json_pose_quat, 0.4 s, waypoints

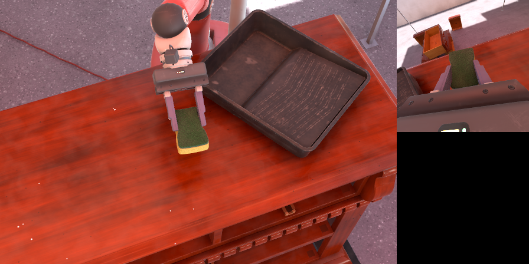R 597 -14 1110, 86 18 -47, 20 -98 0, 49. Camera 1280 -29 2186, -52 3 -85, 2 100 2
{"arm": {"position": [0.597, -0.014, 1.110], "rotation": [0.052, -0.852, -0.089, -0.513], "gripper": 0.049}}

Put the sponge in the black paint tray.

{"arm": {"position": [0.586, 0.005, 1.111], "rotation": [0.069, -0.846, -0.114, -0.516], "gripper": 0.047}}
